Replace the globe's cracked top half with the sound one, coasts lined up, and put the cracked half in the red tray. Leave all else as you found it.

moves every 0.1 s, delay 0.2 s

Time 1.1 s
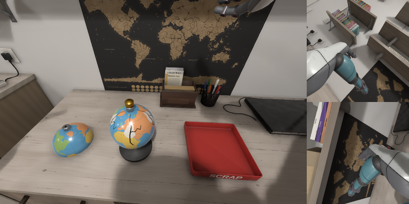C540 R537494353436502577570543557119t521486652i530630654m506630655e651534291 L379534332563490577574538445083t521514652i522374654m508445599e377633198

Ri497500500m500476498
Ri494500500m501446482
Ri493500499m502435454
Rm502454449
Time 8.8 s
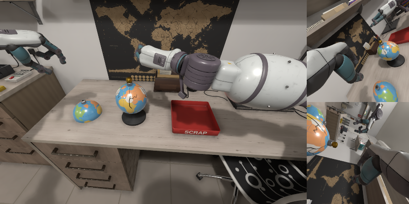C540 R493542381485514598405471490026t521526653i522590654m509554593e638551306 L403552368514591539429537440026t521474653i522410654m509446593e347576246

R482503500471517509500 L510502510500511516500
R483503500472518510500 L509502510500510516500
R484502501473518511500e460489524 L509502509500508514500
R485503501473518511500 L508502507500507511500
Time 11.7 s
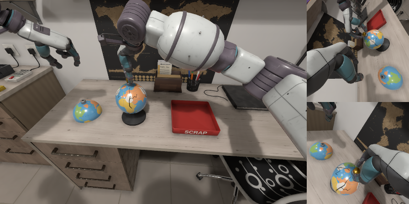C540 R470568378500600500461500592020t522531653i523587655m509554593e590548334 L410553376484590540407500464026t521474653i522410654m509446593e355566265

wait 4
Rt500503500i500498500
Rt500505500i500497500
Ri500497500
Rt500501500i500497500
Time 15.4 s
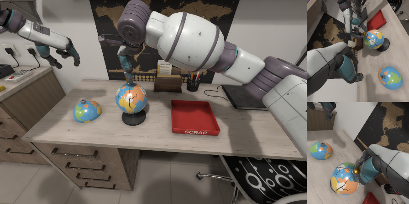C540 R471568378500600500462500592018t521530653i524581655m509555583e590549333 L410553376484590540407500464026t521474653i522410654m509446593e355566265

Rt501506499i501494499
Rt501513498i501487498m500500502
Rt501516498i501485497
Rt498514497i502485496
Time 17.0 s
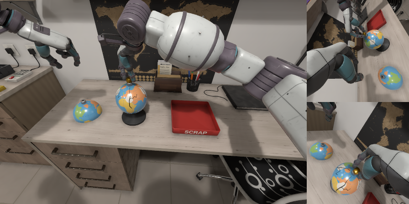C540 R470568378500600500462500592000t504542653i540569655m509555588e590548334 L410553376484590540407500464026t521474653i522410654m509446593e355566265

Rt509491500i492509500
Rt515490500i486509500
Rt516493500i486507500
Rt510500499i491499499
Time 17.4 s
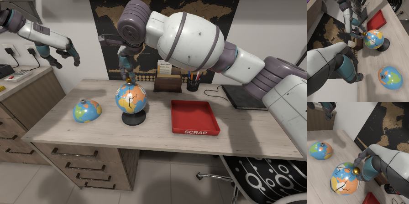C540 R471568378500600500462500592011t508535653i536577655m509555588e590549333 L410553376484590540407500464026t521474653i522410654m509446593e355566265

Rt505509498i497491498
Rt502515497i500485497
Rt499515497i502485496
hold
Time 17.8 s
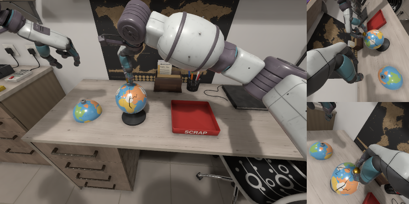C540 R471568378500600500462500592012t521534653i524577655m509555588e590549333 L410553376484590540407500464026t521474653i522410654m509446593e355566265

Rt498514497i504486496
Rt497515497i504485496
Rt497516497i505485495
Rt498517497i504484495
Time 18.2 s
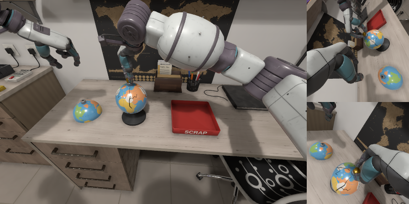C540 R471568378500600500462500592011t518535653i527576655m509555588e590549333 L410553376484590540407500464026t521474653i522410654m509446593e355566265

Rt499518498i503483496
Rt500518498i501483496
Rt502518498i499484496
Rt497504500i503497500
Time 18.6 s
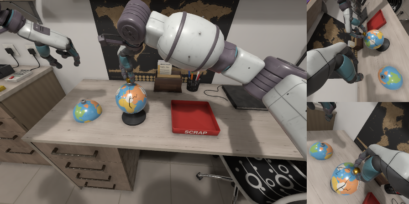C540 R470568378500600500462500592005t510539653i536572655m509555588e590549334 L410553376484590540407500464026t521474653i522410654m509446593e355566265

Rt496500500i504500500
Rt495499500i504502500
Rt499497499i501504499
Rt506493500i495508500
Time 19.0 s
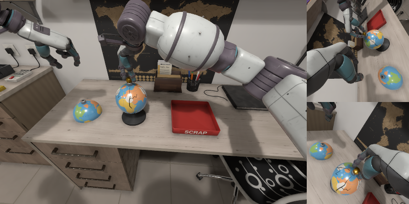C540 R471568378500600500462500592001t504541653i541570656m509555588e590548334 L410553376484590540407500464026t521474653i522410654m509446593e355566265

Rt513490500i488509500
Rt516491500i485508500
Rt512497499i488502499
Rt507505499i494494499
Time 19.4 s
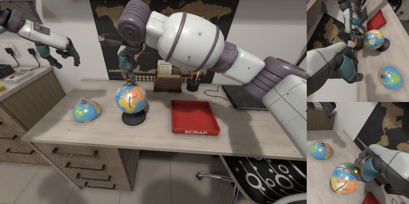C540 R471568378500600500462500592014t512533653i533579655m509555588e590549333 L410553376484590540407500464026t521474653i522410654m509446593e355566265

Rt503513498i499487498
Rt502515498i501485497
Rt499514497i503486496
Rt498514497i503486496
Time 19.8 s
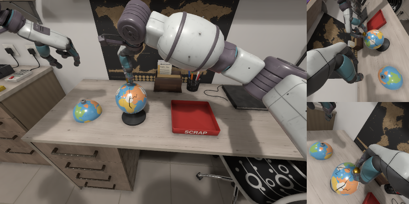C540 R471568378500600500462500592012t521534653i524577655m509555588e590549333 L410553376484590540407500464026t521474653i522410654m509446593e355566265

Rt497515497i504485496
Rt497516497i504485496
Rt498517497i505484495
Rt498518497i504484495
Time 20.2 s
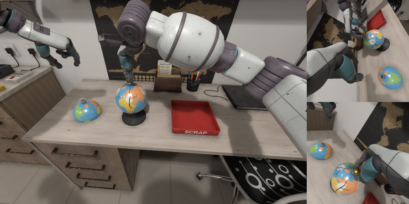C540 R470568378500600500462500592010t517535653i527576655m509555588e590548333 L410553376484590540407500464026t521474653i522410654m509446593e355566265

Rt500518497i503483495
Rt501518498i500483496
hold
Rt497502500i503499500
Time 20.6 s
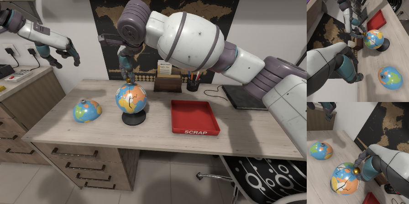C540 R471568378500600500462500592003t508540653i537572655m509555588e590548334 L410553376484590540407500464026t521474653i522410654m509446593e355566265

Rt496499500i505502500
Rt497498500
Rt502494500i498506500
Rt510491500i490509500
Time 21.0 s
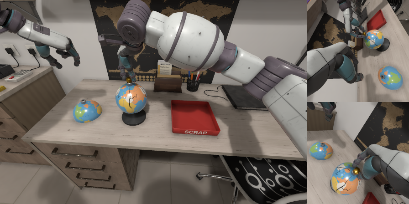C540 R471568378500600500462500592002t503541653i542571655m509555588e590548334 L410553376484590540407500464026t521474653i522410654m509446593e355566265

Rt516490500i485509500
Rt514494499i486505499
Rt509501499i492498499
Rt504510498i498490498
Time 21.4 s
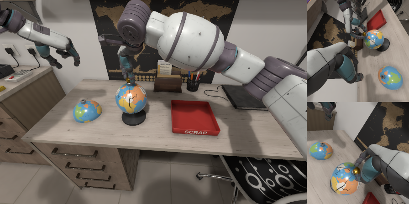C540 R471568378500600500462500592016t516532653i529580655m509555588e590549334 L410553376484590540407500464026t521474653i522410654m509446593e355566265

Rt503515498i501485497
Rt499515497i502485496
Rt498514497
Rt498515497i504485496
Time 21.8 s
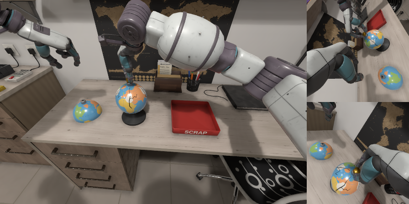C540 R471568378500600500462500592012t521534653i524577655m509555588e590549333 L410553376484590540407500464026t521474653i522410654m509446593e355566265

Rt498515497i505485496
Rt498516497i505484495
Rt498517497i504484495
Rt499518498i502483496
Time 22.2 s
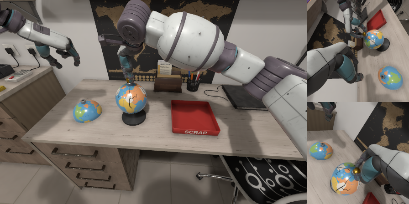C540 R471568378500600500462500592010t515536653i529576655m509555588e590548333 L410553376484590540407500464026t521474653i522410654m509446593e355566265

Rt501518498i501483496
Rt503517498
Rt497503500i503497499
Rt496500500i504501500
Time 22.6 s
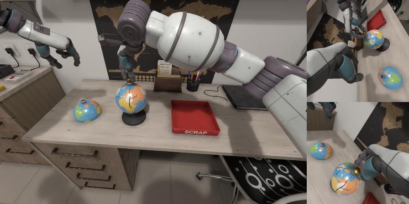C540 R470568378500600500462500592002t507541653i538570655m509555588e590548334 L410553376484590540407500464026t521474653i522410654m509446593e355566265

Rt496499500i504502500
Rt500496500i500505500
Rt507492500i493508500
Rt514490500i487509500
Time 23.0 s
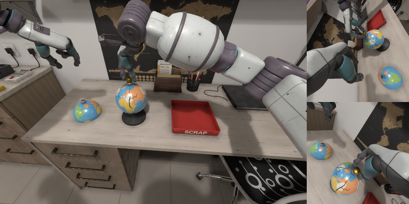C540 R471568378500600500462500592002t502541653i542571655m509555588e590549333 L410553376484590540407500464026t521474653i522410654m509446593e355566265

Rt516492500i485507500
Rt511498499i490501499
Rt506507498i496493498
Rt503514497i500486497
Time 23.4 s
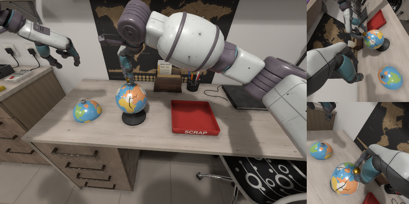C540 R471568378500600500462500592017t518531653i527581655m509555588e590549333 L410553376484590540407500464026t521474653i522410654m509446593e355566265

Rt502515497i501485497
Rt499514498i502486497
Rt498514497i504486496
Rt497515497i505485496
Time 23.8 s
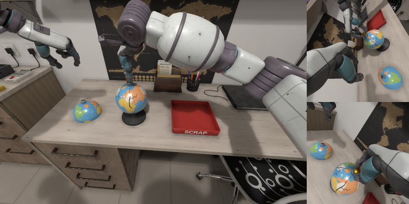C540 R471568378500600500461500592012t521534653i524577655m509555588e590549333 L410553376484590540407500464026t521474653i522410654m509446593e355566265

Rt497516497i505485495
Rt497517497i504484495
Rt498518497i502484495
Rt500518498i501483496
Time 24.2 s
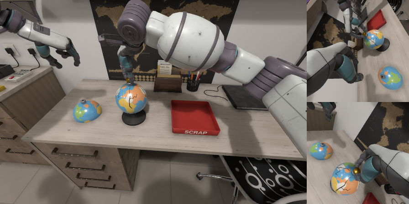C540 R470568378500600500462500592009t514536653i531575655m509555588e590548333 L410553376484590540407500464026t521474653i522410654m509446593e355566265

Rt502517498
Rt504516498i498485496
Rt497501500i504500500
Rt495498500i505502500
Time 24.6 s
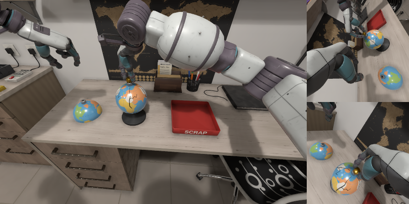C540 R470568378500600500462500592000t506542653i538570655m509555588e590548334 L410553376484590540407500464026t521474653i522410654m509446593e355566265

Rt498497500i503504500
Rt504493500i497507500
Rt512491500i489509500
Rt516491500i484508500
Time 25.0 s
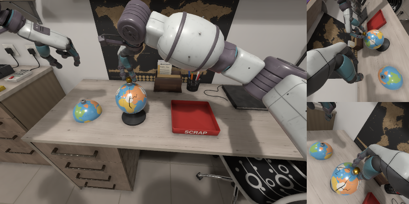C540 R471568378500600500462500592004t503540653i542572655m509555588e590549333 L410553376484590540407500464026t521474653i522410654m509446593e355566265

Rt513495500i487504500
Rt507503499i493496499
Rt504512498i499488497
Rt503516497i501485496
